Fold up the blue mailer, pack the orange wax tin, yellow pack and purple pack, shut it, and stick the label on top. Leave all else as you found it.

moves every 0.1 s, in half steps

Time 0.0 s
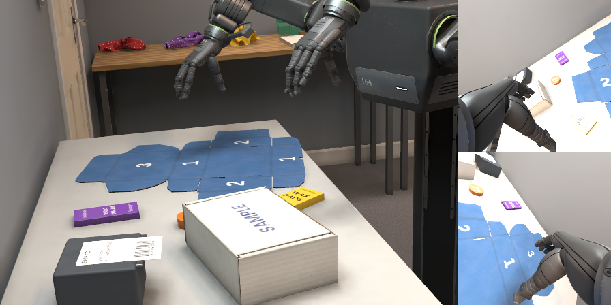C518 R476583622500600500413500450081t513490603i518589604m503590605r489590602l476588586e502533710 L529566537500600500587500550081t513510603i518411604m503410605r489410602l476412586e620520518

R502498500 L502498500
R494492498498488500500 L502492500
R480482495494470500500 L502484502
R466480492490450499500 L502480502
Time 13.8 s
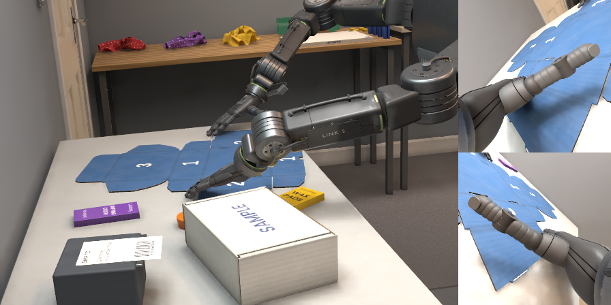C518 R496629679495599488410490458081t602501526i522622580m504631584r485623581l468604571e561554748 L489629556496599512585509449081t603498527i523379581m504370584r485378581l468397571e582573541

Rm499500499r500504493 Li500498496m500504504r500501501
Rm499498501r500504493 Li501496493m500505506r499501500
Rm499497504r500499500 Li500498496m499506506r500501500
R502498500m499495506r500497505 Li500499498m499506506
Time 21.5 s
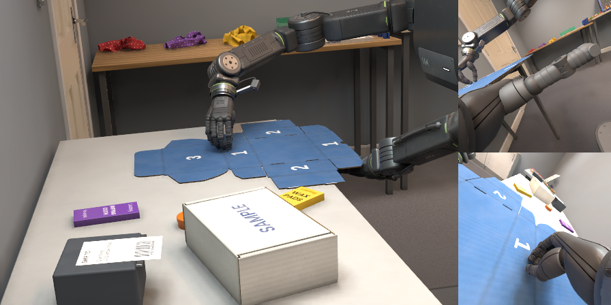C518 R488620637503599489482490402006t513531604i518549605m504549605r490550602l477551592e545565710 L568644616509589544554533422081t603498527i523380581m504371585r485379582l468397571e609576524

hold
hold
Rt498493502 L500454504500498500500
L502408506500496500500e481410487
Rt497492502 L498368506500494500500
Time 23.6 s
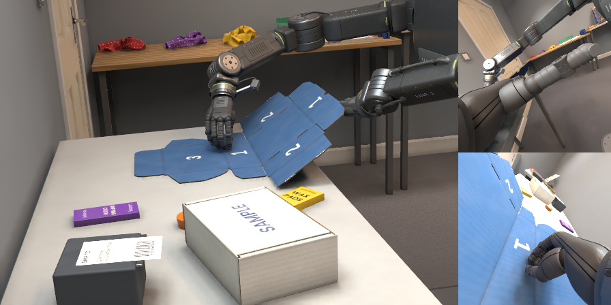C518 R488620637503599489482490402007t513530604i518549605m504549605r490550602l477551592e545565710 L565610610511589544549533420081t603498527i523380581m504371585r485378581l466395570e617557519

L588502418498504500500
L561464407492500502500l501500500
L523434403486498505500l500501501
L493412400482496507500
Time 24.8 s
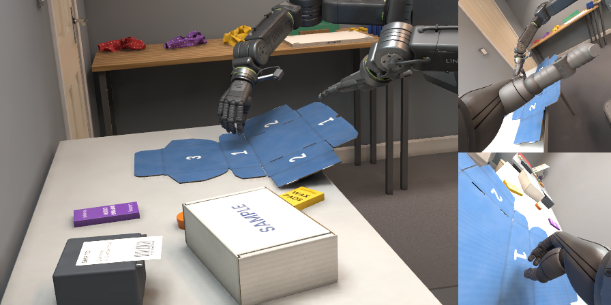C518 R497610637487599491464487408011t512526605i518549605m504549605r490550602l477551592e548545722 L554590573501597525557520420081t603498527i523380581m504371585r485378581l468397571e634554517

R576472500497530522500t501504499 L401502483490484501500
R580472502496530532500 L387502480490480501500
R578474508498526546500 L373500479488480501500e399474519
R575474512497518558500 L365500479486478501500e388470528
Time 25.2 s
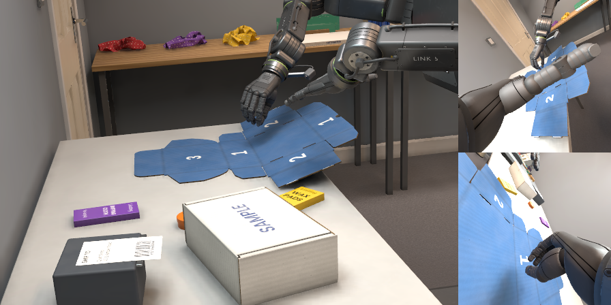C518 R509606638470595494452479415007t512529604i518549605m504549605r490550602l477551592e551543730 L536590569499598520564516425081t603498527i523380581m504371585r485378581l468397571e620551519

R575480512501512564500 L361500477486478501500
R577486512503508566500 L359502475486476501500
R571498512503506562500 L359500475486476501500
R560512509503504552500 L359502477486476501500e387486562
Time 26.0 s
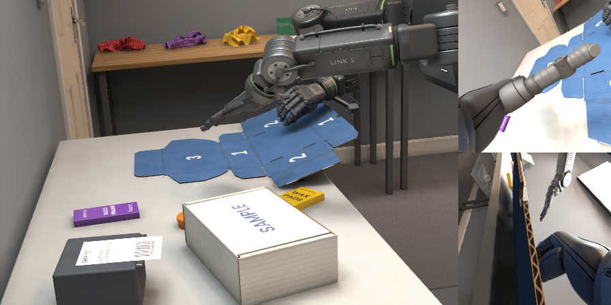C518 R525609641426568498463457417007t512530604i518549605m504549605r490550602l477551592e551564731 L498597563498600508578507438081t603498527i523380581m504371585r485378581l468397571e588549533

R502558500 L489608519
R502544500 L495568514
R502532502
R504526502
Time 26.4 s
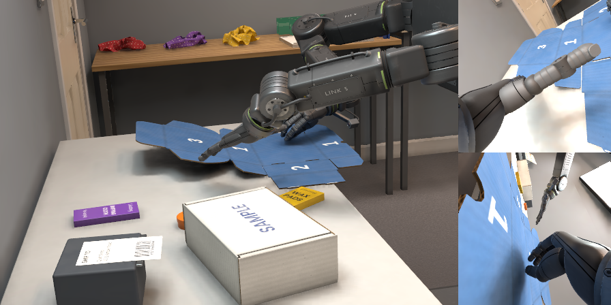C518 R525619641426568498463457417007t512530604i518549605m504549605r490550602l477551592e552569730 L496614565497600508579507439081t603498527i523380581m504371585r485378581l468397571e586555535

R502522502
R500524502
R498522502
Rt506494502
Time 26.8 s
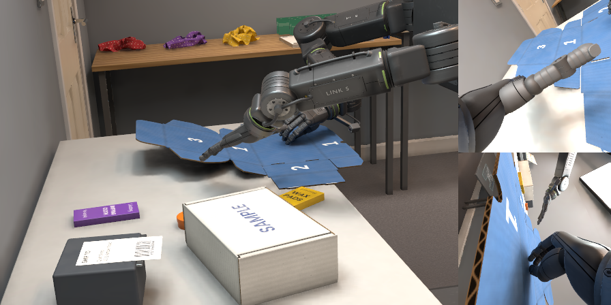C518 R525621641426567498464457417003t507534602i517549605m504549605r490550602l477551592e552571730 L496613566497600507579507439081t603498527i523380581m504371585r485378581l468397571e585556535

Rt508493503
Rt509492503
Rt508494503
Rt507502500i500496499m500498500
Rt507508498i500493498m500497499 L498508502
Rm500497499 L494542508
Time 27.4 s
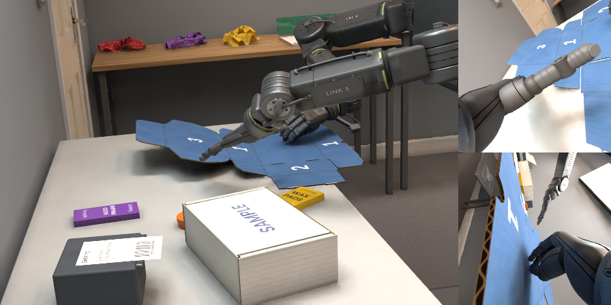C518 R526621641425567497464456418000t509537602i517550605m504548605r490550602l477551592e552572730 L496614566497600507579507439081t603498527i523380581m504371585r485378581l468397571e585556535

Rt505504499 L489572515
Rt502498501i501495499m500499500 L482574529
Rt502496502i501496499 L478552539
Rt501494502i501497499m500501500 L476526545
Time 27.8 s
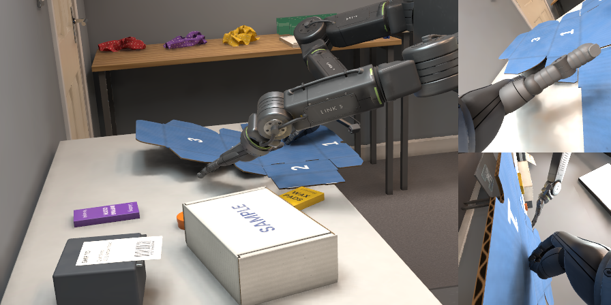C518 R526621641425567497464456418000t512540601i516549605m503547605r490550602l477551592e552572730 L494623568497600508579507438081t603498527i523380581m504371585r485378581l468397571e582562539

Rt501493503i501498500 L478510543
L484502529
Rt501492503i501499500
hold
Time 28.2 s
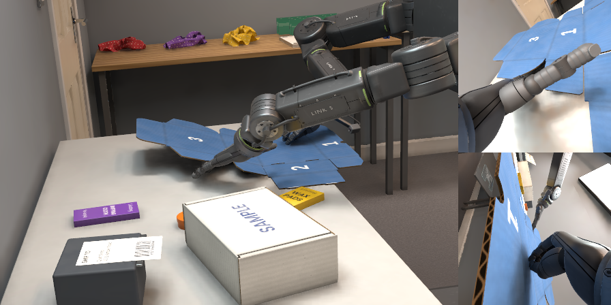C518 R526621641425567497464456418000t511540601i516549605m503549605r490550602l477551592e552572730 L491625574497600507579507439081t603498527i522380582m504371585r485378581l468397571e578563542

Rt501491503 Li500499499
L500500502i500499498
Li500498498
Li501498497
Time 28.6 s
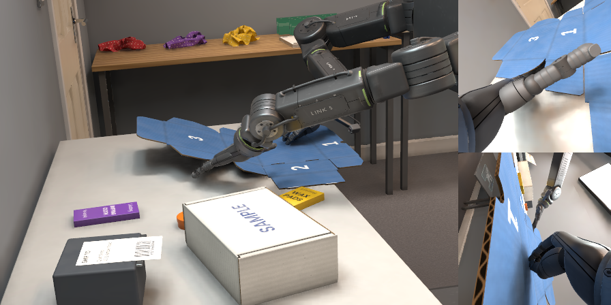C518 R526621641426567497464456418000t511540601i516549605m503549605r490550602l477551592e552572730 L491625575497600508579507439081t603498527i522379581m504371585r485378581l468397571e578563542

hold
L500500504i500501500
Rt501490503 Li500501501
Li500502502
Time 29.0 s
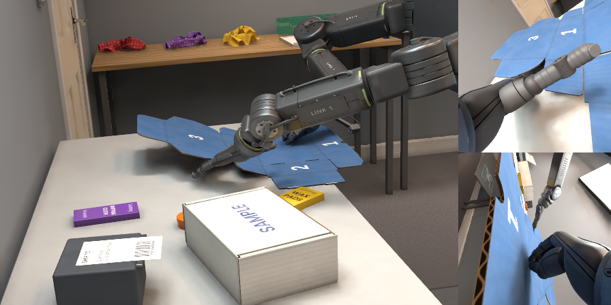C518 R526621641426567497464456418000t511540601i516549605m503549605r490550602l477551592e552572730 L491625575497600508579507439081t603498527i522380581m504371585r485378581l468397571e578563542

Li500502504
Rt501493503i501498500 Li501503505
Rt502497502i501497500m500499500 Li500501501
Rt502498501i501496499m500498500 Li500499499
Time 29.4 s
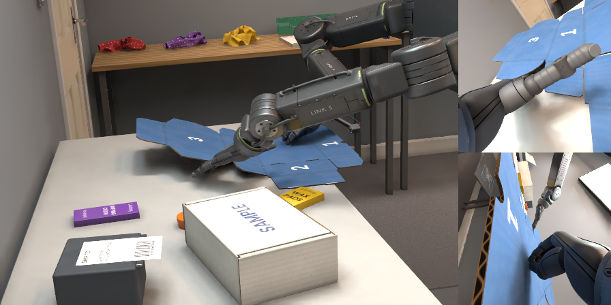C518 R526621641425567497464456418000t511540601i516549605m503548605r490550602l477551592e552572730 L491625575497600507579507439081t603498527i523382585m504371585r485378581l468397571e578563542

Rt502497501m500499500 Li500496495
Rt502495502i501497499 L488490501504504502500
Rt501494502i501498500 L470474504512508505500
Rt501493503m500501500 L466454506516514505500e476508529
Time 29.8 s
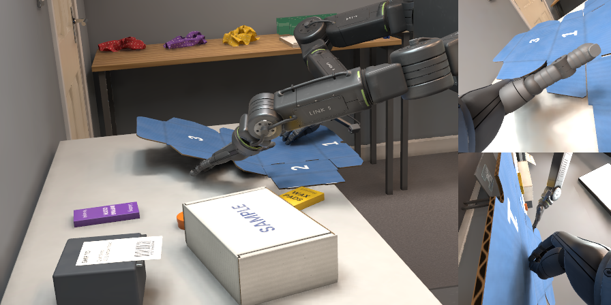C518 R525621641425567497464456418000t511540601i517549605m503548605r490550602l477551592e552572730 L490625575496600508578508438081t603498527i523380583m504371585r485378581l468397571e577564543

Rt501492503i501499500 L478436505516518505500i500495493e481496519
L498424504514524505500i500495493e492482506
L516420501510528503500
Rt501491503 L530422500506530502500i501495493
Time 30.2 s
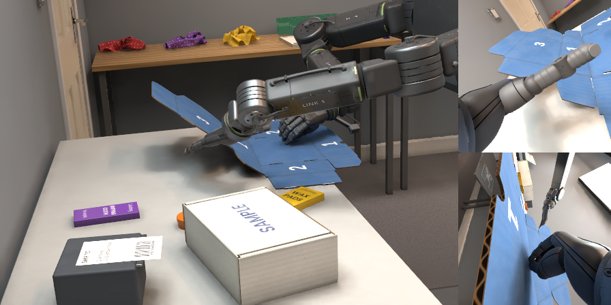C518 R525621641425567497464456418000t511540601i516549605m503549605r490550602l477551592e552572730 L487613576495598518569517429081t603498527i522378580m504371585r485378581l468397571e576562545

Ri501499500 L540426498502534502500
L548430498500536502500i503496493
L554434501498536500500i503496494
L560442505498534500500i504498495
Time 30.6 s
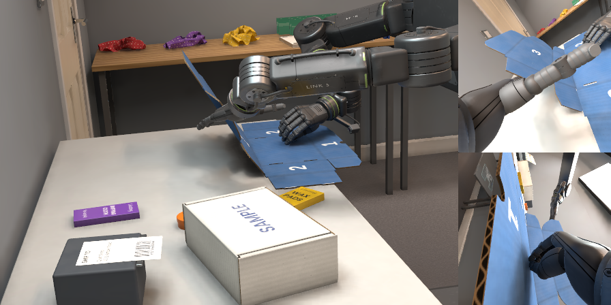C518 R525621641425567497464456418000t511540601i516549605m503549605r490550602l477551592e552572730 L494601576498598519554518417081t603498527i523375575m504371585r485378581l468397571e579558541

L568454507496532498500i503497495
Re500504500 L573462512496530498500i502498497e532478470
L577466514496530498500i500499498e532476470
Re496498492 L573480518496530496500i498502503
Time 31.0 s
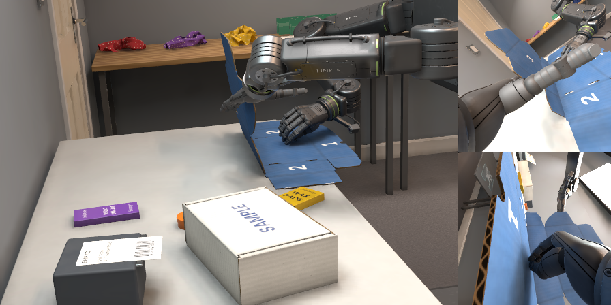C518 R525621641425567497464456418000t511540601i516549605m503549605r490550602l477551592e552572730 L506594577502599517538515409081t603498527i525373572m504371585r485378581l468397571e584554536

L567504523494530492500i497506509
L559530529493528490500i497511514
L552548533491528488500i499512514
L540560534491522488500i501512512
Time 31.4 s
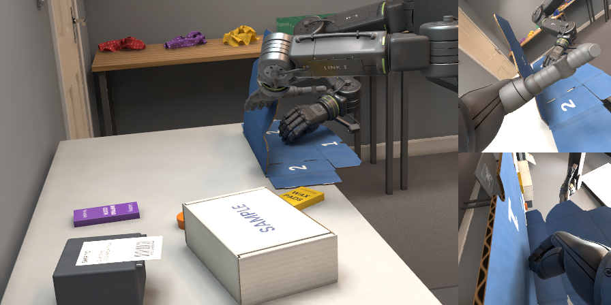C518 R525621641425567497464456418000t511540601i516549605m503549605r490550602l477551592e552571729 L516596581508599513524510403081t603498527i520381584m504371585r485378581l468397571e587554534

L522570533491516486500i504507506
L504576532493508486500i507501500
L494580532493504486500i509494492
L493564526493502490500i507491489e468520530
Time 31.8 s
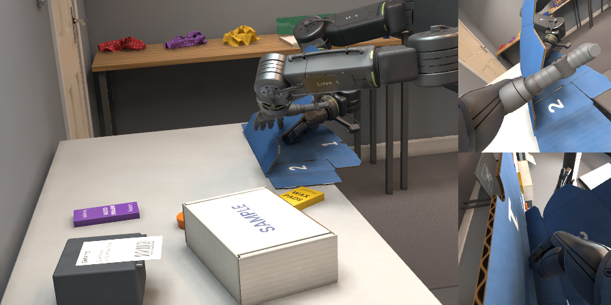C518 R525621641425567497464456418000t511540601i516549605m503549605r490550602l477551592e552571729 L519607586516598508518505402081t603498527i524386587m504371585r485378581l468397571e582558538

L495540516494500494500i503489486
L500498500498500502500i497492490
L507452482504500508500i492498498
L504422470507496514500i489504506
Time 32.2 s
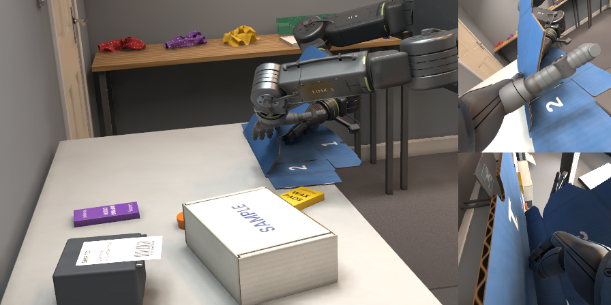C518 R525621641425567497464456418000t511540601i516550605m503549605r490550602l477551592e552571729 L519611587518598506518503402081t603498527i523373572m504371585r485378581l468397571e581558539

L494408462509492516500i491505508
L476412459511484517500i496505508e525470479
L458418458511476517500i504507509
L438446463511468513500i511511512
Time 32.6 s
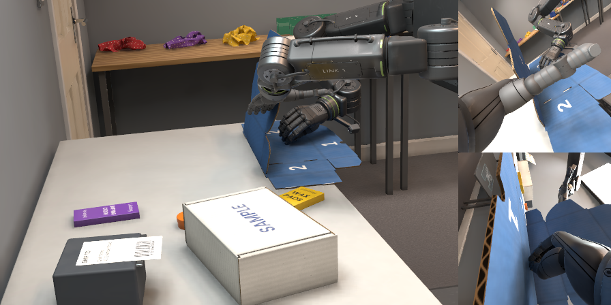C518 R525621641425567497464456418000t511540601i516549605m503549605r490550602l477551592e552571729 L517598582510599512523510403081t603498527i515378579m503371586r485378581l468397571e586554534

L421484472508464508500i512504504
L409518479506464506500i513496494
L405538483506464504500i510496494
L409548483504464504500i503495494
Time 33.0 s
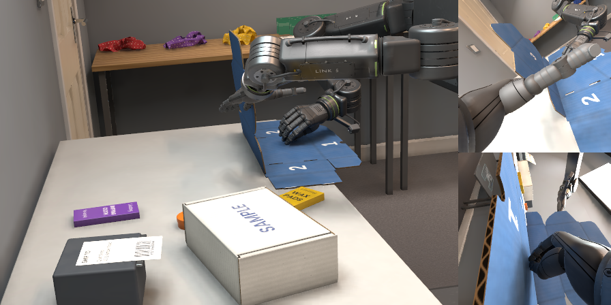C518 R525621641425567497464456418000t511540601i516549605m503549605r490550602l477551592e552571729 L502595577501598519543516411081t603498527i530384586m504371586r485378581l468397571e582555538

L419556482502464502500i495494494e458524544
L440552467500470502500i492494494
L463540444i493494494
L488524415i496499498
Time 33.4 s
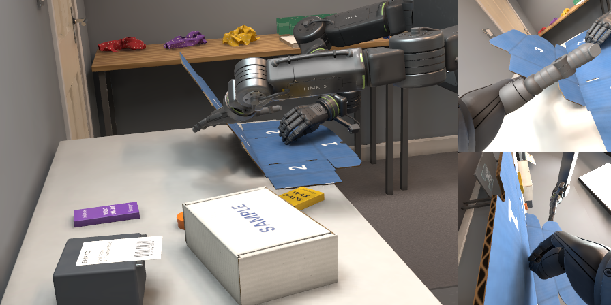C518 R525621641425567497464456418000t511540601i516550605m503549605r490550602l477551592e552571729 L491603573498598520556518419081t603499527i525380582m504371586r485378581l468397571e576559544

L509510394i498500500
L519502405
L515498439
hold
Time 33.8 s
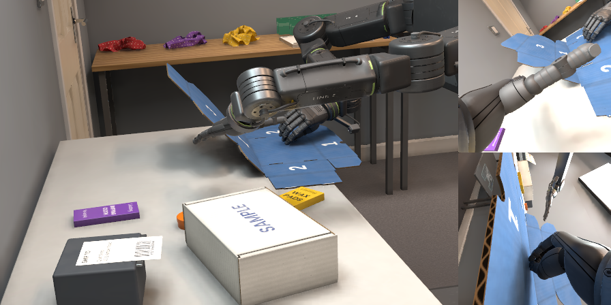C518 R525621641425567497464456418000t511540601i516549605m503549605r490550602l477551592e552571729 L492604556496598520558518420081t603499527i523379581m504371586r485378581l468397571e576561544

L502500496
Rt502492503
hold
R498510502 L510500501t496506517i498516514m499523516r503525518l505508509
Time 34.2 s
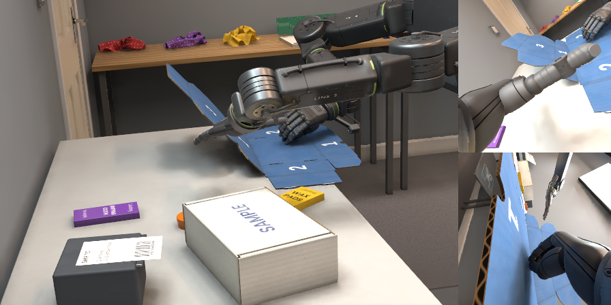C518 R525621641425567497464456418000t511540601i516549605m503549605r490550602l477551592e552571729 L492604555496598519558518420081t603499527i523379581m504371586r485378581l468397571e576561544

R498494502 L546494498t482512543i495542524m499548520r504541521l509522518e553490443
R496476502504500492500 L586486500t460512561m500548516r504541517l508523517e597482407
R484460501509498476500 L607476516498498500500t436502559i497530511m500531505r502524505e621472398
R476452501514494457500t500491502i501500500 L608468540498494500500t425489540m500512500r501506501
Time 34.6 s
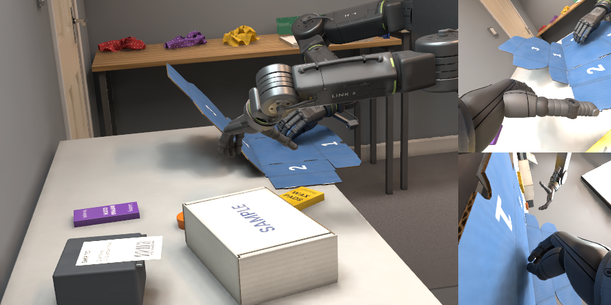C518 R524619641429570499462460417003t513533603i517548605m503549605r490550602l477551592e551567730 L502603555496598518558517420080t568512586i518419605m503419605r489420602l476418589e589558532

R470450500517490441500t500496501i500501500 L588462575498490502500r500503500l501500500
R472456501513492447500 L558464581498490502500t470492505l501500500
R484470499506494464500 L531476560t490497500l501501501
L513488529t497498499
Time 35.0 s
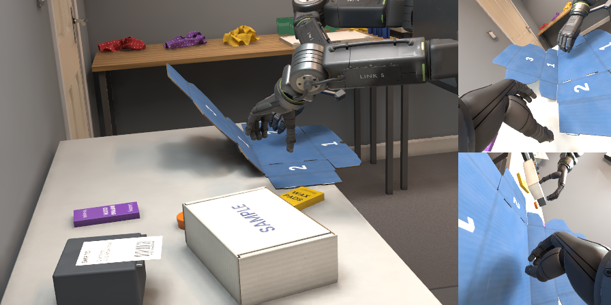C518 R520612641451587502457478412007t513529604i517549605m503549605r490550602l477551592e551552731 L513598566494599516562516423064t513500605i518423605m503423605r489423602l477420590e601554525

Lt499499500i500502500m500501500
Lt500489501i500507501m500504500
Lt500499500i500499500m500501500
R502498502500500498500 L504496504i500498500m500499500
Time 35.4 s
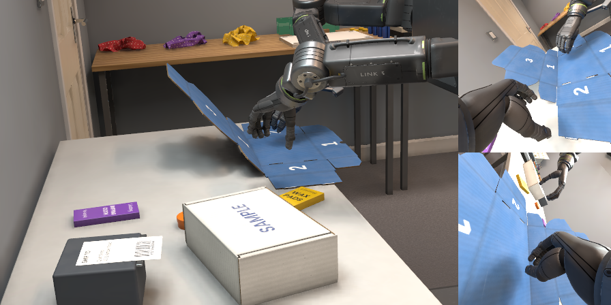C518 R520612641453588502457480412007t513529604i517549605m503549605r490550602l477551592e551551731 L514597567494598517562516423055t512494605i518427606m503425605r489423602l477422590e601554525

R500494502502500494500 L507492514498498502500m500498500
R494488502505498484500 L514484533496496502500
R484478501510494466500 L527472567494492502500
R474468499510486454500 L535462598494488504500
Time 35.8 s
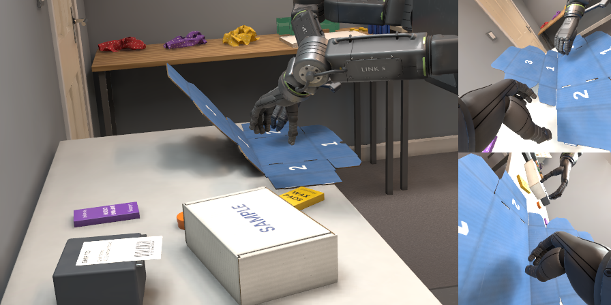C518 R520611641458591504457483411007t513529604i517549605m503549605r490550602l477551592e551547730 L515596570494599515563516424061t512498604i518424605m503424605r489423602l477422591e602553524

R468466496502470458500 L540454616492484504500
R464468492488456469500 L540464622496482506500e492460508
R460472490477448479500e501512510 L538492618501482510500
R456474490471446484500 L534522616509480512500
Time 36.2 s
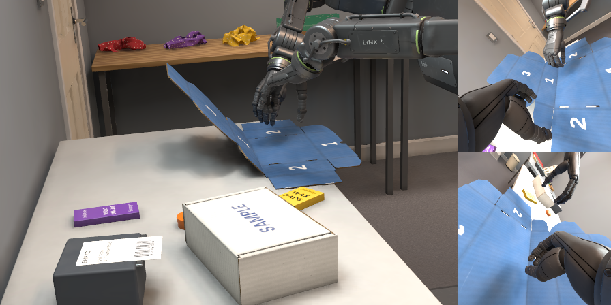C518 R515607640479598500471494405007t513529604i517549605m503549605r490550602l477551592e552536728 L520590588490599510569514429062t512498604i518424605m503424605r489423602l477422591e602547525

R459478488471442486500 L534548616513478517500
R464482490471444488500 L533552606515480515500
R480488495478460493500 L524536575513488513500
hold
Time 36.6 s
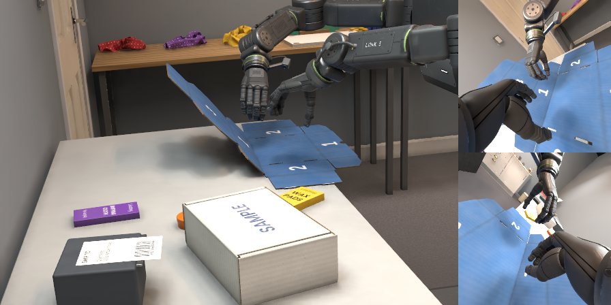C518 R508603637491597478502478402007t513529604i517549605m503549605r490550602l477551592e550554730 L526597607480597515576525440062t512498604i518424605m503424605r489423602l477422591e597549527

hold
R504498500498498500500
R502500500
hold
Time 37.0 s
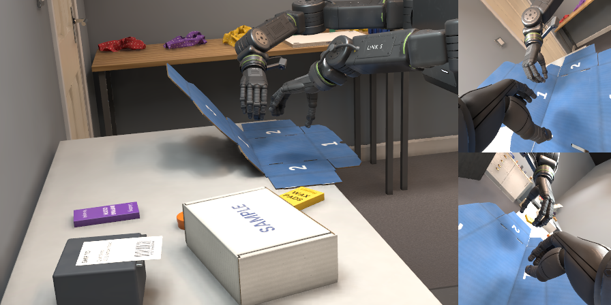C518 R508603637492597475505476403007t513529604i517549605m503549605r490550602l477551592e550556730 L526598609478596517576528441062t512498604i518424605m503424605r489423602l477422591e597550527

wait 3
L504498500
hold
L504498500
hold
hold
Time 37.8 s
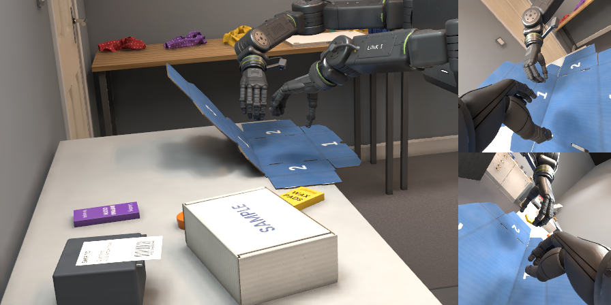C518 R508603637493597475505476403007t513529604i517549605m503549605r490550602l477551592e550556730 L526598609478596517576528441062t512498604i518424605m503424605r489423602l477422591e597550527

B498500499
B488503497
B474506494
B465508492
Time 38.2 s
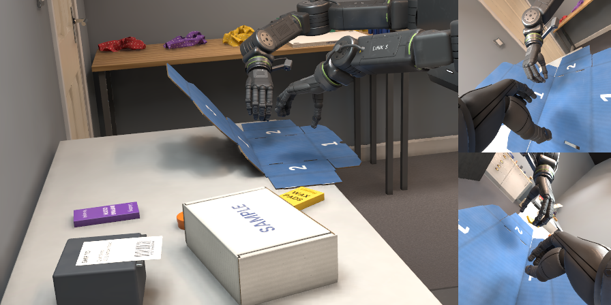C518 R511604638493597475504476403007t513529604i517549605m503549605r490550602l477551592e556556730 L529598609479596517575527440062t512498604i518424605m503424605r489423602l477422591e601550527

B466507492
B478505495
hold
hold
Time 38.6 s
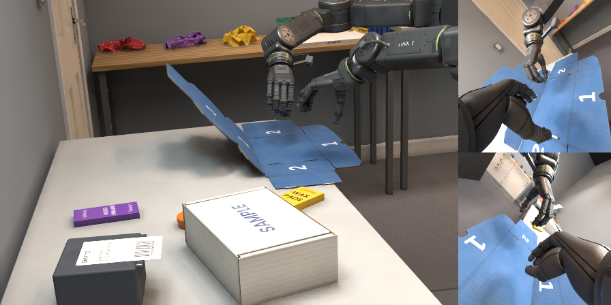C518 R523603639492597476503476403007t513529604i517549605m503549605r490550602l477551592e567556730 L541597610478596517574528439062t512498604i518424605m503424605r489423602l477422591e609550527

hold
hold
hold
hold
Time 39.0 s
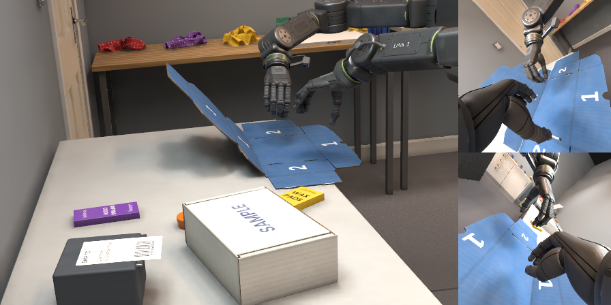C518 R522603639492597476503476403007t513529604i517549605m503549605r490550602l477551592e566556731 L540597610478596517574528439062t512498604i518424605m503424605r489423602l477422591e608550527

hold
hold
hold
hold
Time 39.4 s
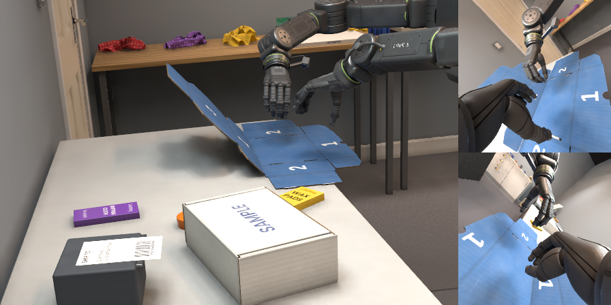C518 R522603639492597476503476403007t513529604i517549605m503549605r490550602l477551592e566556731 L540598610479596517574528439062t512498604i518424605m503424605r489423602l477422591e608550527

R500504500 L508502504502500502500
R480540499 L531518520513506515500
R460576498 L560536541527510529500
R462590498 L585550554538516540500
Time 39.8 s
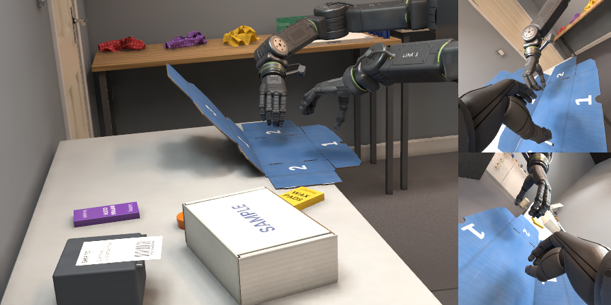C518 R518610638492597476503476403007t513529604i517549605m503549605r490550602l477551592e565560728 L545601614470592526569539440062t512498604i518424605m503424605r489423602l477422591e611555526

R478578497 L595552561544518544500
R494556500 L591558557542518542500
R500538500e499516490 L580564550534514536500
R502528502e498512492 L556576533523508523500
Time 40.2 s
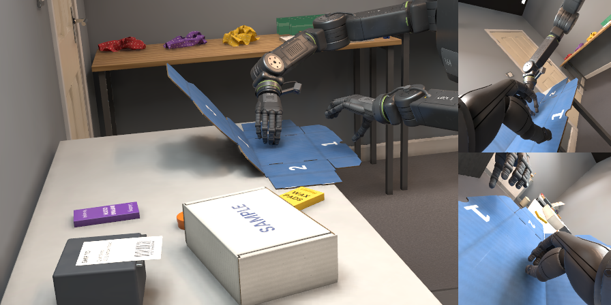C518 R516619638492597475503476403006t513531604i517549605m503549605r490550602l477551592e565567725 L558610624454575548552566446062t512498604i518424605m503424605r489423602l477422591e623580524

R502524502 L533584518
R500524500 L506578506
R500524498t500496501 L486562503
Rt500494502 L468538506
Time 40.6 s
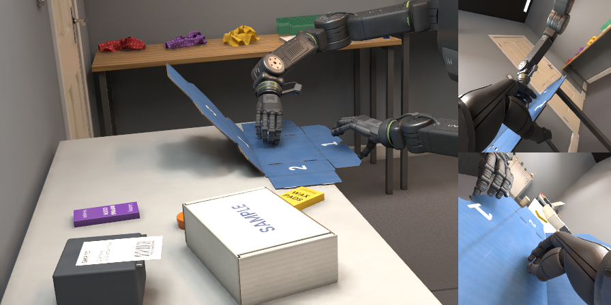C518 R516620639492597476503476403002t513534602i517549605m503549605r490550602l477551592e565567725 L559622626453572551549570448062t512498604i518424605m503424605r489423602l477422591e630594529

L458518508
Rt500491503 L466504508
L480500503
Rt500489504
